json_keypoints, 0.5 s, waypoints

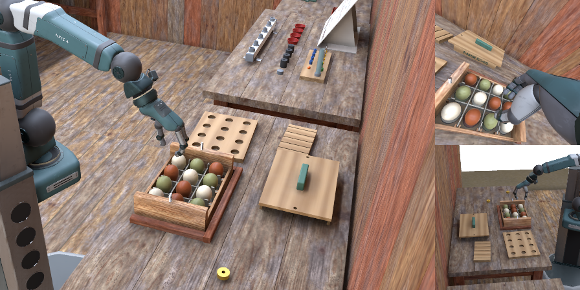R 196 -422 160, 13 4 -99, 8 -100 -3, 41, tips 15 19 125, 22 75 126, 4 75 126. Base. Camera -597 -1159 858, 68 50 -54, 62 -78 6
{"arm": {"points": [180.9, -426.1, 279.1, 193.8, -391.3, 161.0, 198.9, -452.2, 159.4], "thumb": [15.0, 18.8, 124.5], "index": [21.6, 74.6, 125.6], "middle": [3.7, 75.1, 125.5]}, "base": [0.0, 0.0, 0.000]}

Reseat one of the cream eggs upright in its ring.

{"arm": {"points": [247.0, -369.3, 243.6, 272.8, -343.5, 125.3, 283.3, -403.7, 130.4], "thumb": [15.0, 18.6, 124.5], "index": [21.5, 74.1, 125.5], "middle": [3.7, 75.0, 125.0]}, "base": [0.1, 0.0, 0.000]}
